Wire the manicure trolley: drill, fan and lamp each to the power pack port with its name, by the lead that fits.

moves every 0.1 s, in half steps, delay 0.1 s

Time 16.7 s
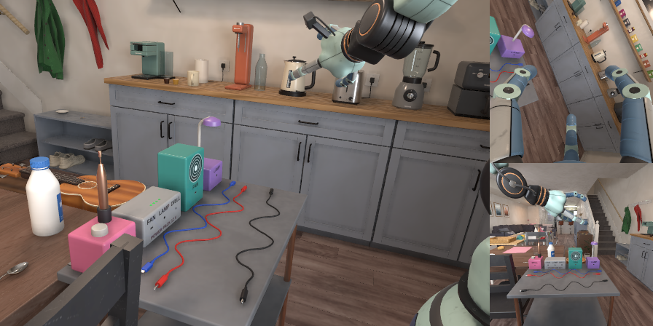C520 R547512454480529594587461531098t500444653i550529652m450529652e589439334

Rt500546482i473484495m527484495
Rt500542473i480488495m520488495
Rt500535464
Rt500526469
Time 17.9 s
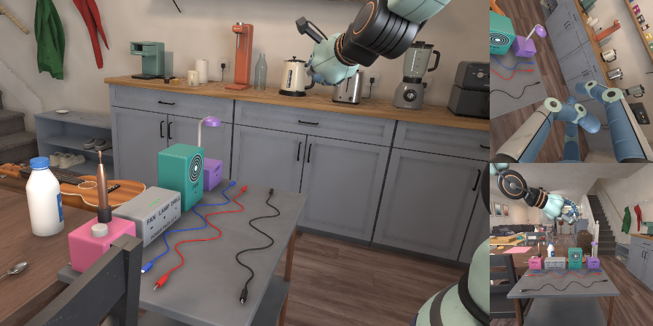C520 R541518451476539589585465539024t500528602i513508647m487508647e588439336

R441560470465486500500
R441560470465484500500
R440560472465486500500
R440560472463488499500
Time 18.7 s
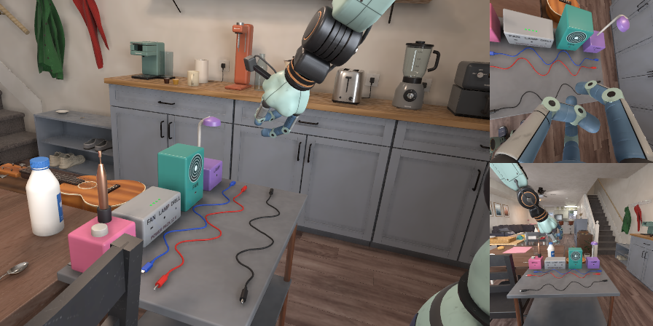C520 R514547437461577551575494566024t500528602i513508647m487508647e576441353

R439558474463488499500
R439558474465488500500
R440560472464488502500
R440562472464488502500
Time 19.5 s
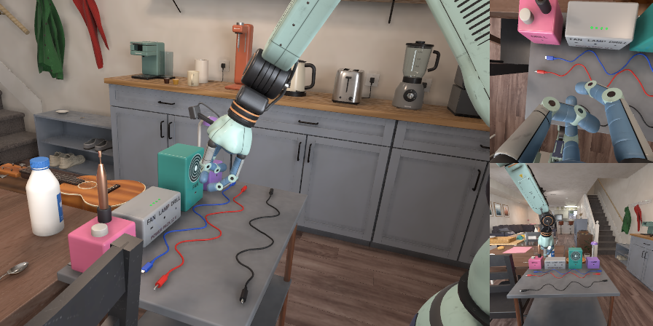C520 R487574424457590496563533571024t500528602i513508647m487508647e553456378

R446570478465490505500
R451574481465490505500
R454576483466492506500
R465568489471494506500
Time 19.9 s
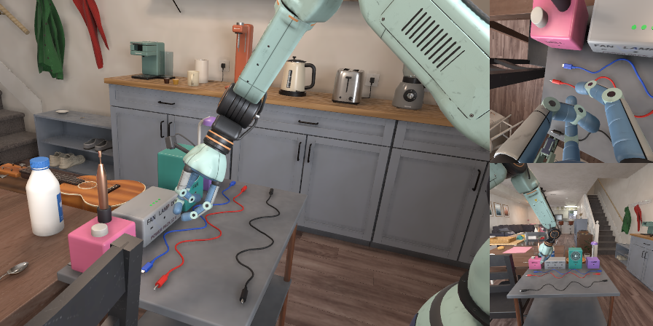C520 R475590418456584469556553564023t500528602i513508647m487508647e540473391

R476558490476496505500
R484542495484498504500
R490528497491498504500
R496512500
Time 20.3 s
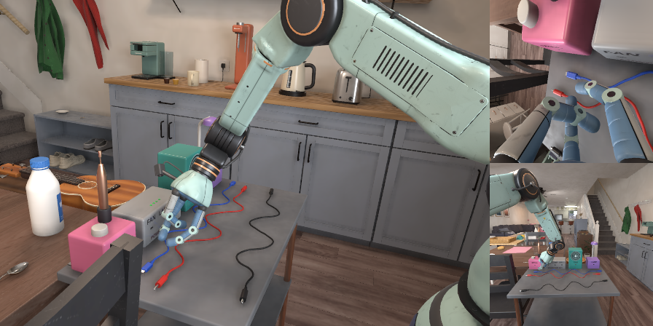C520 R469602415455576453552565555024t500528602i513508647m487508647e534490400

R498504499499500502500
hold
hold
R493510496
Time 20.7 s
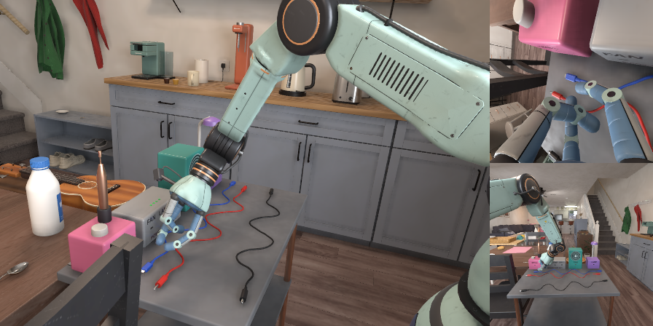C520 R468604415454574451551567554023t500528602i513508647m487508647e533492401

R484520491500502500500
R479526488
R479528488500502500500
R483524490
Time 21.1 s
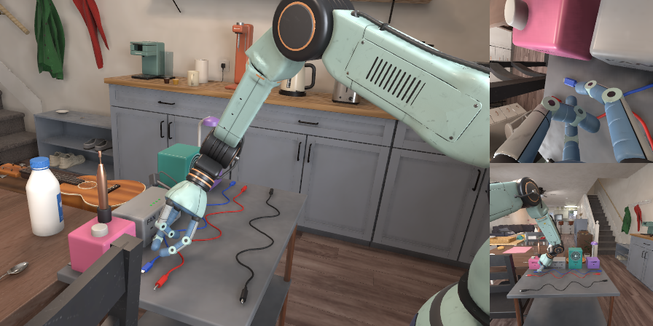C520 R465608413454574452551567554023t500528602i513508647m487508647e531495400

R487520490
R491516495
R497510498
hold
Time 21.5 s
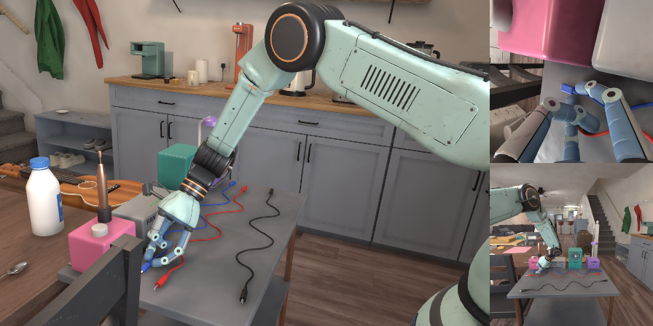C520 R462612411453574452552567553023t500528602i513508646m487508646e529499400

Rm500501501
Ri500502501m500502501
Ri500503502m499503502
Ri491497499m509497499
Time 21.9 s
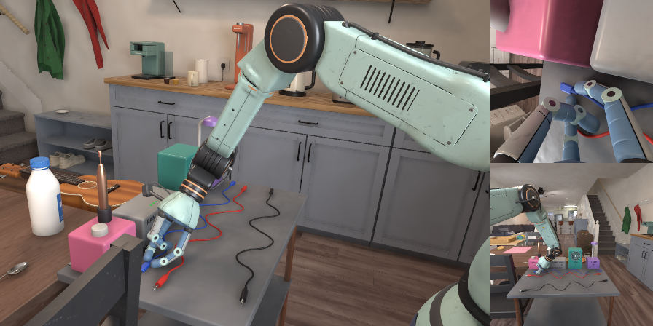C520 R462612411453574452552567553022t500528602i513507646m487507646e529499400

Ri478489487m520491489
Ri480490487m518491489
Ri484493489m513494491
R500500500i484498491m513499493
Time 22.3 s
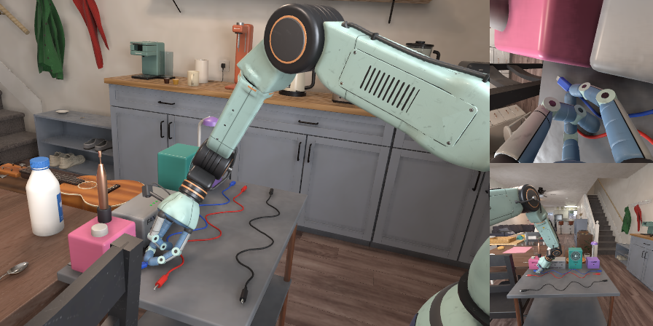C520 R462613411453574452552567553012t500528602i507500644m493501644e528499400

Rm513501494
hold
hold
hold
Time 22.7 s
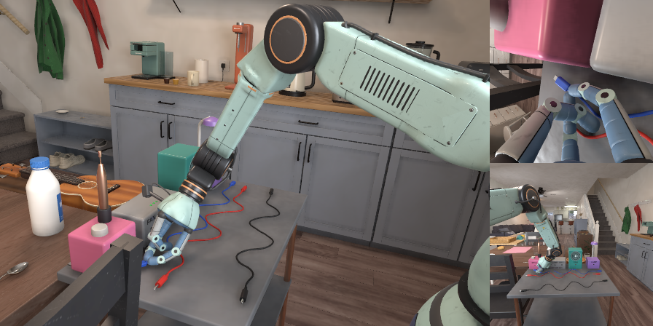C520 R462613411453574452552567553011t500528602i506501644m493501644e528499400

hold
R500490500500508500500
R500480500500518500500
R503470499501526498500
R504464500501532498500
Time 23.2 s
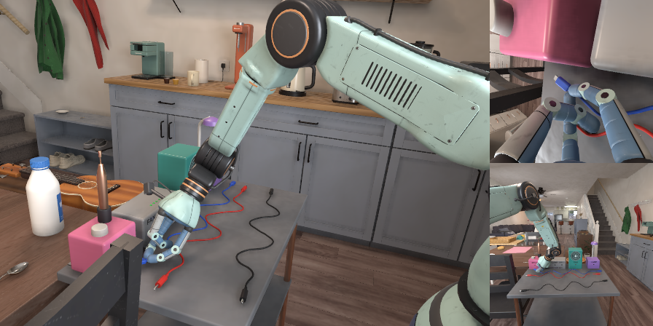C520 R462611411450574455555567550011t500528602i506501644m493501644e529496399

R508462502501536498500
R510466506500536496500
R514474508500536496500
R516480512501536494500
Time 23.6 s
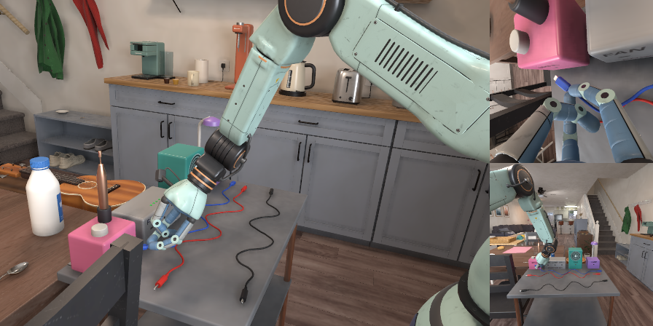C520 R463603413442576470568565534011t500528602i506501644m493501644e533484394

R521484515501534494500
R525488517501534494500
R527494521502536492500
R528496523501536491500
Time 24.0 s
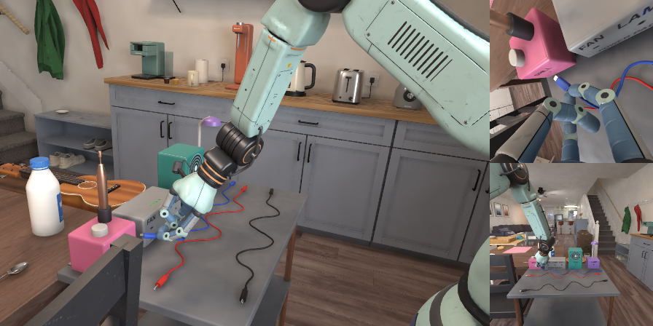C520 R468599416439578487577562515011t500528602i506501644m493501644e536476390

R526500522501536491500
R522504522502534489500
R513508521502534489500
R505512519501534491500
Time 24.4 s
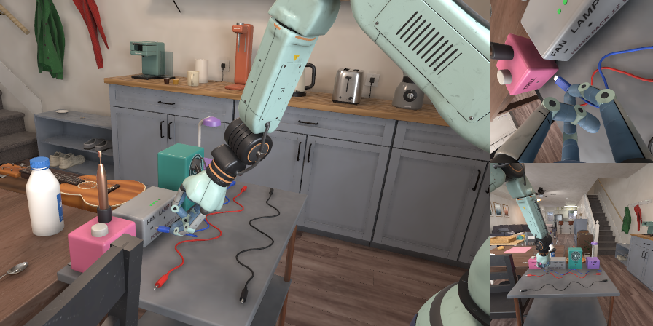C520 R474599422443582503582557493011t500528602i506501644m493501644e538472387

R496516514501528494500
R490516510501522494500
R489514507500516496500
R491510504499510497500
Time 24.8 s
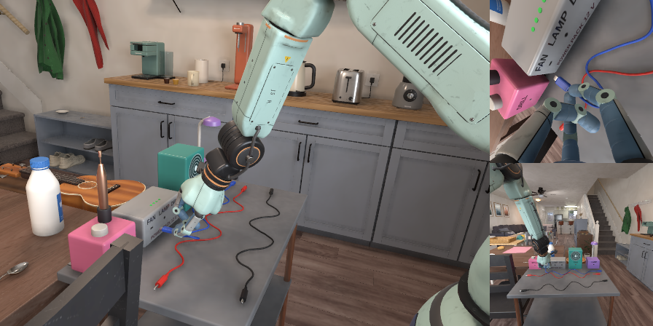C520 R474603425450585515582552475011t500528602i506501644m493501644e535474385

R495506501501506498500
hold
hold
hold
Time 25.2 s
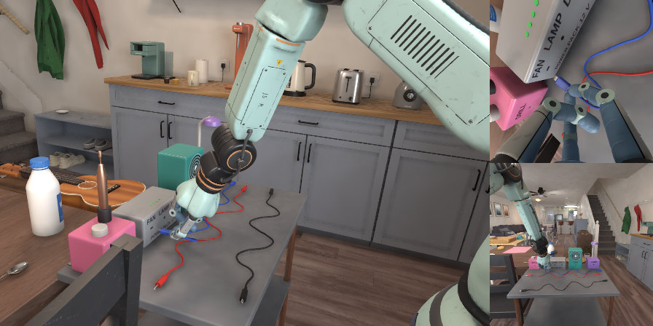C520 R473604426452586518581551471011t500528602i506501644m493501644e534475385

hold
R490500506498500499500
R482502511499500497500
R482502511499500497500
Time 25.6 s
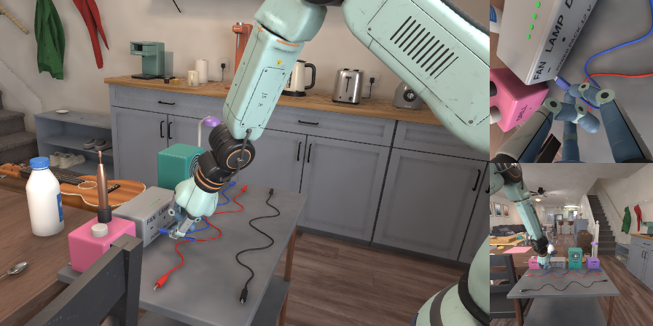C520 R471604427453586517581551471011t500528602i506501644m493501644e533475385

R484502507499500497500
R487500506
R490500506
hold
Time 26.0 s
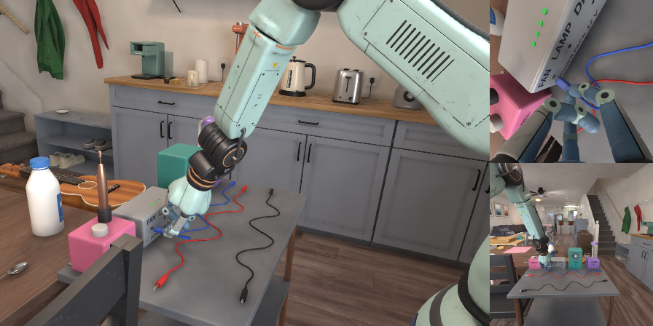C520 R468605428454587517582549471011t500528602i506501644m493501644e532477385

hold
hold
R492498502499500497500
R485494505499502495500
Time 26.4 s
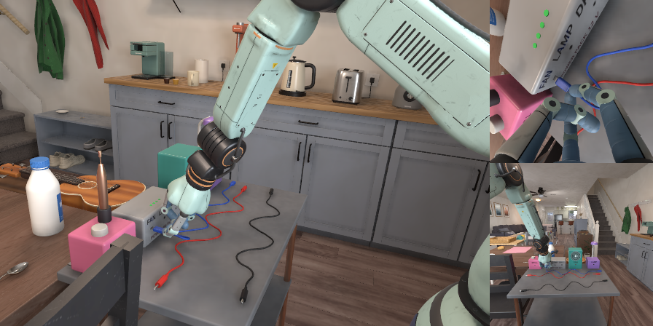C520 R468605429454587517582549470012t500528602i506502644m493502644e532477385

R483494506
R480494507i485494490m513495492
R477496508i486492490
R476496509i486490490m513491492
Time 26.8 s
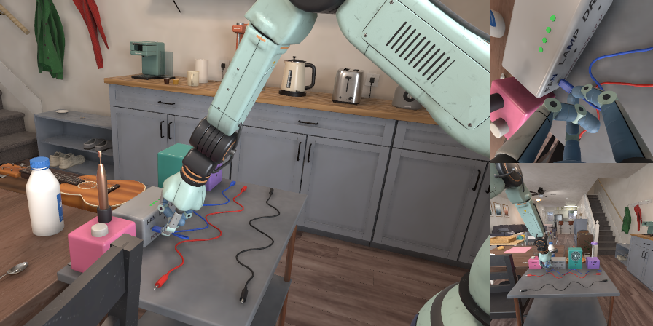C520 R466603429457589517583546469016t500528602i506507645m493508645e531478385

R477496508
R473494510
R471496511
R470496512
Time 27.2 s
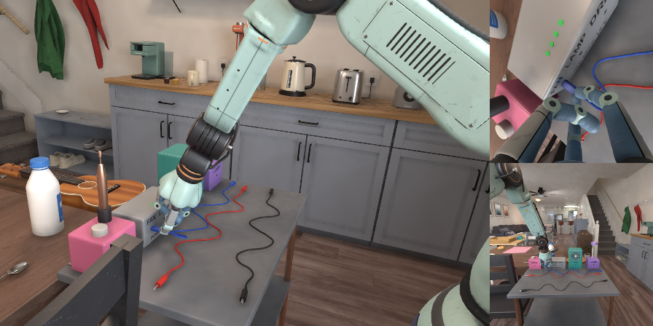C520 R464602430457589516583546469021t500528602i506512646m493513646e531478385

hold
hold
hold
hold
R484502507
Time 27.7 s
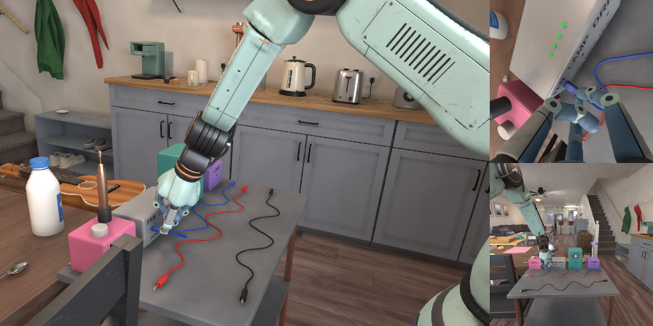C520 R463602430458589516584545469024t500528602i506514646m493516647e531479385

R493506505
R499506502
R502506501
R502506501
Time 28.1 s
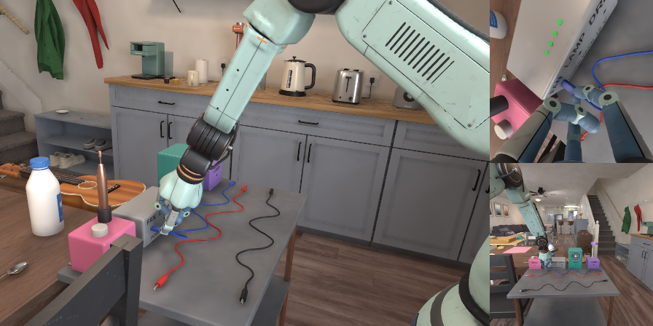C520 R465603430457589517583546469017t500528602i506508646m493510646e531478385

R502504501i485492490m513492492
Ri485495491m513495493
Rm513497493
Ri486497491
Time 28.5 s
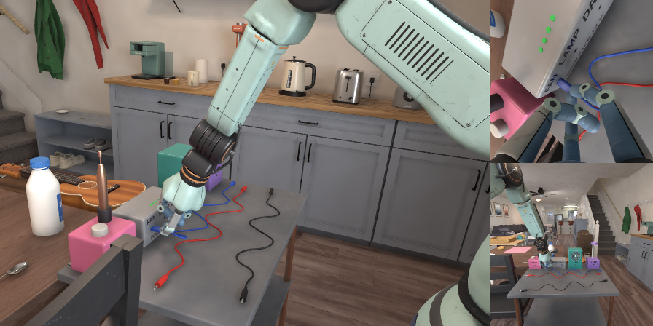C520 R466604429457589517583546469012t500528602i506503645m493504645e531478385

R497500501
hold
hold
Ri506504500m496503499
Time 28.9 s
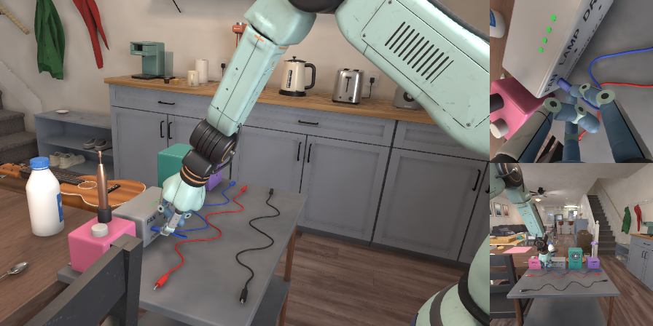C520 R466604429456588517583547469013t500528602i506503645m493504645e531478385

Ri514508501m488507499
Ri513507500m488507498
Ri511506502m489506500
Ri500500501m499500502
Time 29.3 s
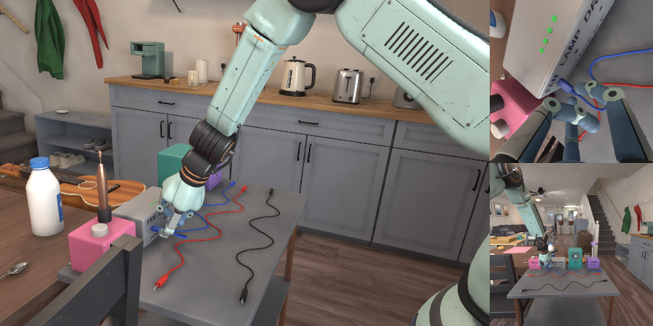C520 R466604429456588517583547469026t500528602i515508645m485509643e531478385

Ri496498502m503498503
Rm505497502
hold
Ri498499500m503498501
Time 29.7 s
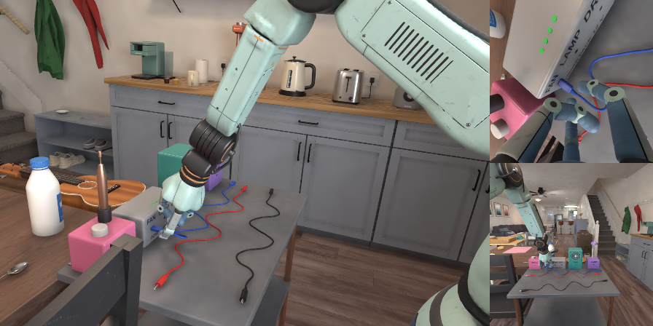C520 R466604429456588517583547469027t500528602i516509647m484509646e531478385

hold
hold
R511482497500504500500
R524462498502510501500
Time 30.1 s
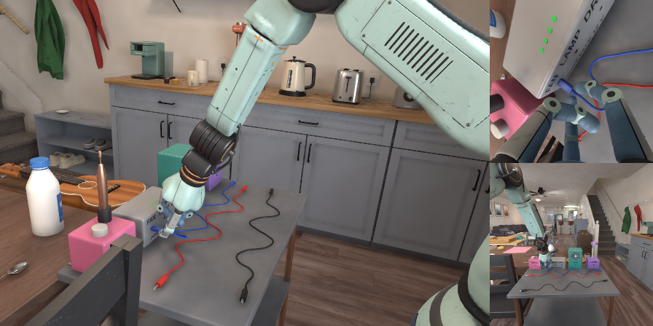C520 R466604429456588517583547469023t500528602i514508647m487508647e531478385

R538456522505522503500
R547464550506530501500
R544480576506532501500
R537496591508534502500
